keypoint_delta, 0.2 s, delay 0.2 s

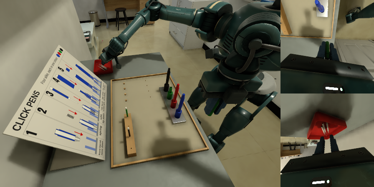R -238 432 703, -54 72 43, -62 1 -79, 18. L 197 305 225, 0 100 0, 100 0 -2, 14. Base. Camera 503, -2 72 70, 100 3 0

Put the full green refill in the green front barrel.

R535468441483510471500513461 L500500500494500500506500500
